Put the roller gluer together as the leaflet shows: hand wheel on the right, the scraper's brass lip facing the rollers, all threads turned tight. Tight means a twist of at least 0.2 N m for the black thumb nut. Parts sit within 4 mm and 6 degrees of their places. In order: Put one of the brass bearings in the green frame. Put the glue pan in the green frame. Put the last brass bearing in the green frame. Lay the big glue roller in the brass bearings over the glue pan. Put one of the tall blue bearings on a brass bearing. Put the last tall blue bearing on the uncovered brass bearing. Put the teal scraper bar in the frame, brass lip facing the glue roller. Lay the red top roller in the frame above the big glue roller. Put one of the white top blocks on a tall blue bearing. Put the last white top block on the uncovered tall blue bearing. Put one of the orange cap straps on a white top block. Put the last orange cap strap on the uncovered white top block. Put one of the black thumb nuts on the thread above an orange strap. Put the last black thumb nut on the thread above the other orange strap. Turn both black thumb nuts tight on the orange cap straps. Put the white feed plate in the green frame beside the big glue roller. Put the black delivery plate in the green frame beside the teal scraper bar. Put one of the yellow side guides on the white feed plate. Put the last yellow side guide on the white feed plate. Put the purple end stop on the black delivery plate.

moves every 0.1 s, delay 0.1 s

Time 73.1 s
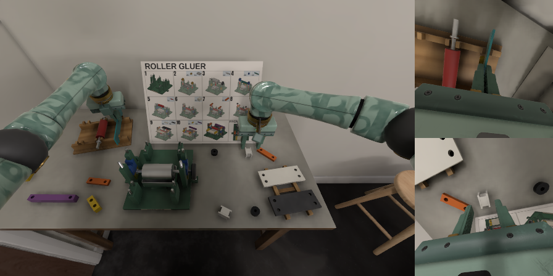C549 R537622349500600501400500500044e589553300 L408620382496598520598500522003e409564299 E500549

hold
hold
L500488500500500500500
L501476499500499500500
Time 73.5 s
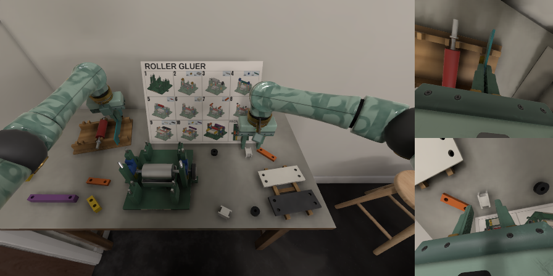C549 R537622349500600501400500500044e589553300 L408620382496598520598500522003e409564299 E500549

L503471496499497500500
L505472492499494500500
L512475485499489499500
L520478478498484499500
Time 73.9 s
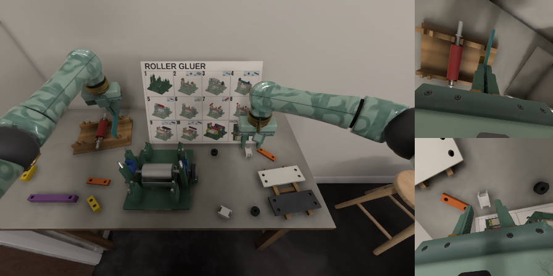C549 R537622349500600501400500500044e589553300 L409609381495598520596500526003e406562298 E500549

L523481474498481499500
L525483473498480499500e490500495
L525485472498478499500
L525485472498477499500
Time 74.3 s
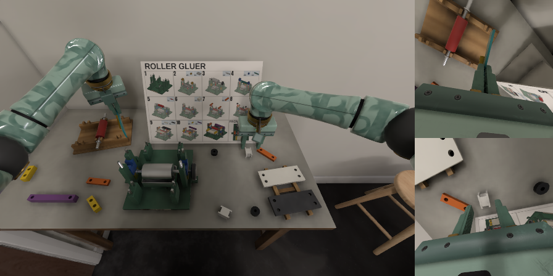C549 R537622349500600501400500500044e589553300 L419600371491598517586499551003e401564295 E500549

L526485472498477499500
L527485471498476499500
L527485470498475500500
L528485469499474500500
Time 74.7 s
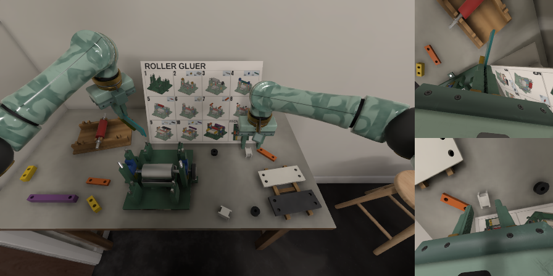C549 R537622349500600501400500500044e589553300 L430594358488599511563499578003e398560295 E500549

L531485466499473501500
L533486464499473501500
L533488464500475502500
L531491466500477502500
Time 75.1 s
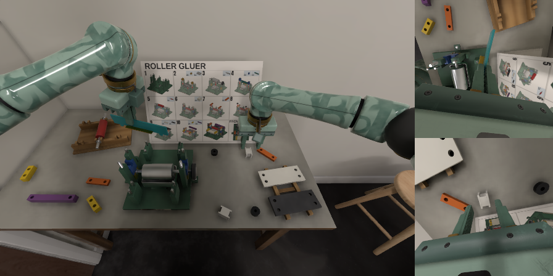C549 R537622349500600501400500500044e589553300 L443588344483598505527499596003e397548297 E500549

L523499474499483501500
L514508483499489500500
L507523492
L502534498e502529499
